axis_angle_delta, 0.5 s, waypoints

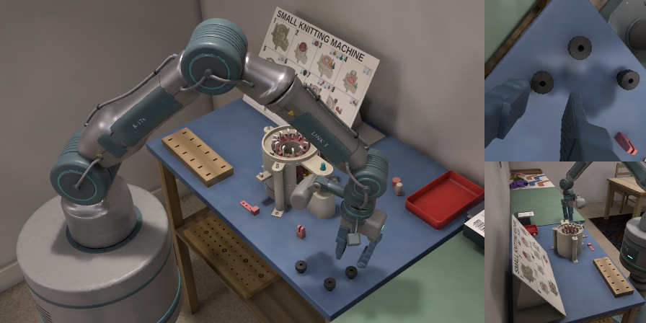R 411 -384 64, -7 18 -98, -41 89 19, 36. Base. Camera -309 -1098 1160, 43 64 -63, 79 -61 -8

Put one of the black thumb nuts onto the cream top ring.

position: -0.5 -0.8 -1.0; rotation: -0.05 0.08 1.00 5.5
base: 0.0 0.0 0.0
